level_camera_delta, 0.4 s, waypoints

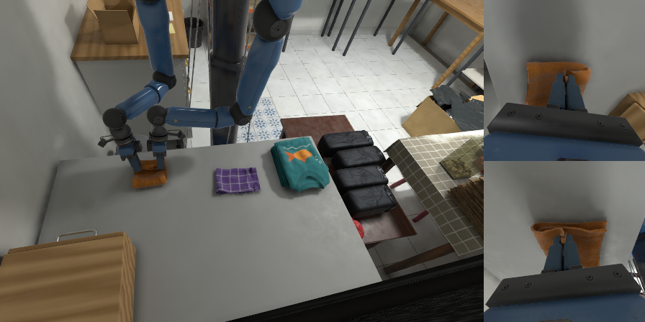R -344 851 555, 19 94 -28, -18 31 93, 7. L -254 851 573, -4 94 -33, 23 -32 -92, 8. Base. Camera 900, 8 81 59, 99 -10 0

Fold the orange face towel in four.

R497512513496500499499 L498512512497500499498 B500500500
